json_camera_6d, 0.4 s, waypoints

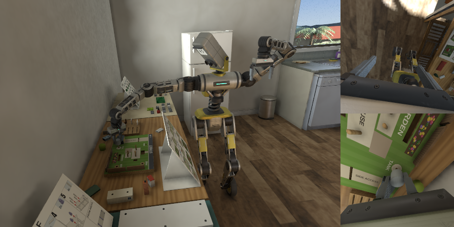R -351 184 1367, -7 87 49, -70 31 -65, 33. L 555 -219 1254, 5 92 39, -99 9 -8, 110. Base. Camera 1540, -5 -92 -39
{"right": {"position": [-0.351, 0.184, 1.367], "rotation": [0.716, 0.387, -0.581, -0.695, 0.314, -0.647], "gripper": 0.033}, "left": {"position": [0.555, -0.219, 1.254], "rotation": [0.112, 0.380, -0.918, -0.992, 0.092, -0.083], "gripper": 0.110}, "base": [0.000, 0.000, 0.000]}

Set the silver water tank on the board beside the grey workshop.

{"right": {"position": [-0.351, 0.188, 1.369], "rotation": [0.715, 0.389, -0.581, -0.696, 0.312, -0.647], "gripper": 0.000}, "left": {"position": [0.555, -0.218, 1.254], "rotation": [0.112, 0.381, -0.918, -0.992, 0.092, -0.082], "gripper": 0.110}, "base": [0.000, 0.000, 0.000]}
